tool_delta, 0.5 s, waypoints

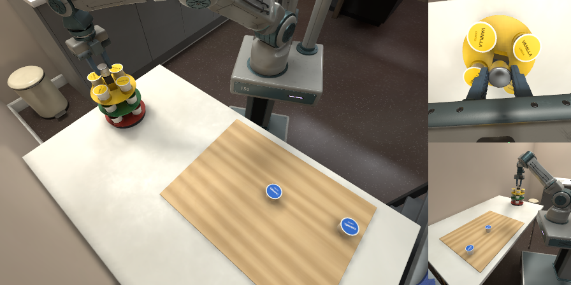R -391 504 634, -1 100 2, 66 -1 75, 34. Base. Camera 743, -2 84 54, 100 3 0

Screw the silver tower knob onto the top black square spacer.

R497500501500499627490 B500500500
